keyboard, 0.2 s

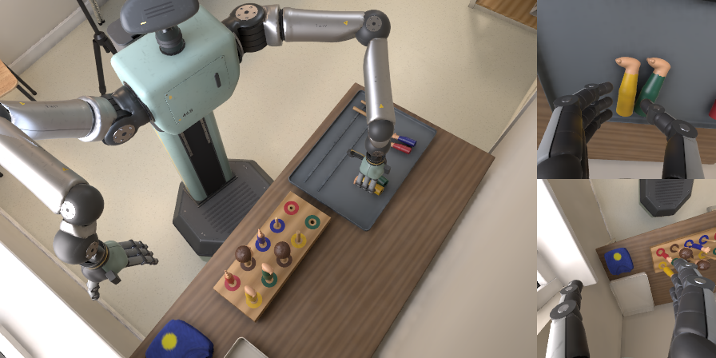R -404 992 249, 0 100 0, 77 0 64, 126, tips 0 -75 145, 23 74 147, 0 74 147, -23 74 147. L 268 1391 662, 7 100 -3, 59 -1 81, 39, tips 0 29 145, 23 -28 147, 0 -28 147, -23 -28 147. Base. Camera 1454, -6 90 44, 100 6 0

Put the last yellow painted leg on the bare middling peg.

L> d3 f2 w1 e1 l1
